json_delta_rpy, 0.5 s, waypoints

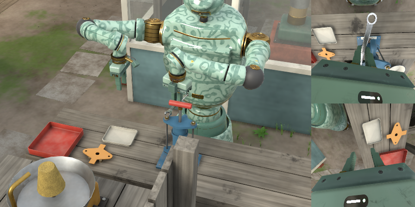R 398 -288 258, -1 0 -100, 100 0 -1, 44. L 444 -20 254, -1 0 -100, 24 97 0, 13. Base. Camera 1803 386 1316, -75 -28 -60, -33 94 -2

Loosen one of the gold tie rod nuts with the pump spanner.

{"right": {"position": {"x": -0.1, "y": 0.0, "z": 0.1}}, "left": {"position": {"x": 6.4, "y": -0.5, "z": -6.9}, "grip": 0.00}, "base": {"forward": -0.1, "left": 0.0, "turn_left": 0.0}}
